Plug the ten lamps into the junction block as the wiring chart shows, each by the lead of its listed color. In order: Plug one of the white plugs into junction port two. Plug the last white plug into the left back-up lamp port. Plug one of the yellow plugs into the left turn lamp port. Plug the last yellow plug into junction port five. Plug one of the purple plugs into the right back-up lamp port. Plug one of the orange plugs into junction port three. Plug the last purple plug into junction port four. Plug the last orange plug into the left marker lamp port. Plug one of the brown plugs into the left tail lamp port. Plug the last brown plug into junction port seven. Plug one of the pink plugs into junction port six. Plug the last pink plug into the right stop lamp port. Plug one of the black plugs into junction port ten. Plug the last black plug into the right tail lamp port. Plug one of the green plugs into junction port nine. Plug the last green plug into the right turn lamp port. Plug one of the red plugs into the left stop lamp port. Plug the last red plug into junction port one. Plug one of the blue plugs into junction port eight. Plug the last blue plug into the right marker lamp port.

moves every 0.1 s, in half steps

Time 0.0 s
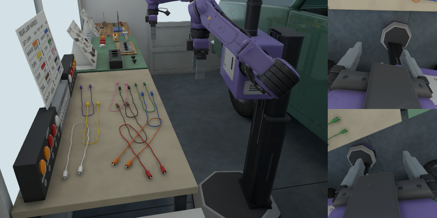C527 R483596678500600500497500600094e543531619 L531587491500600500497500600094e579569432

hold
R500502500
R504510500498502497500
R508524498494506494500e498500515
R516542495489512490500e499500529
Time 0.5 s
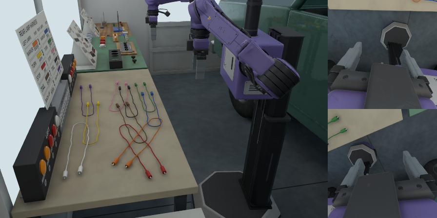C527 R484598677502600498499502600094e543531620 L531587491500600500497500600094e579569432

R520560490485516486500e498500543
R528576485480520479500e498502555
R532586476477522474500e496506568
R538596466474524472500e498510578
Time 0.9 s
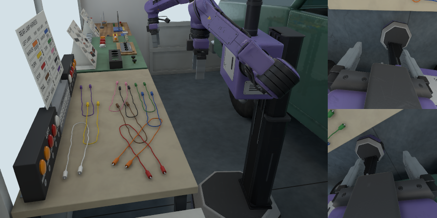C527 R489611675513598486512512599094e542531628 L531587491500600500497500600094e579569432

R541598452472524470500e502514588
R543598439473524467500e507518596
R543590428472522465500e512524605
R538580416473522467500e516532612
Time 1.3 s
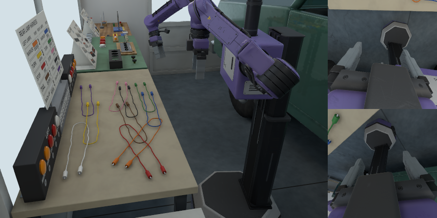C527 R496627664529590468529524593094e543534644 L531587491500600500497500600094e579569432

R531564409475520471500e524540617
R521546403478518476500e529550618
R512526404480516482500e538558617
R504508406483516487500e544568616
